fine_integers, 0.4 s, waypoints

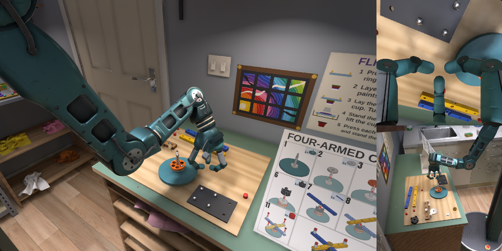R 475 23 77, -1 1 -100, -22 97 1, 19, tips 0 -18 136, 16 9 136, -16 9 136. Base. Camera 115 -361 547, 51 70 -50, 80 -59 -1
47481,2323,7716,3537,-31155,-96,1937,0,-1771,13616,1586,916,13646,-1553,897,13593,0,0,0

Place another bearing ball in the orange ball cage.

45078,-4998,3721,3462,-31174,-43,1902,0,-1786,13622,1578,954,13641,-1544,934,13586,0,0,4
